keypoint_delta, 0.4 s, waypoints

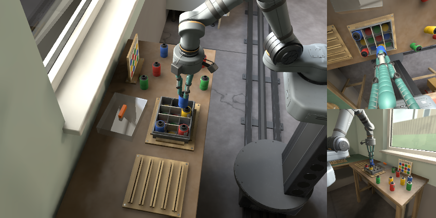R 89 867 794, -1 100 1, -33 -1 95, 17. Base. Camera 1046, 1 77 63, 100 -1 0

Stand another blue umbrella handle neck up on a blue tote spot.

R510532456498500506503501491 B500500500
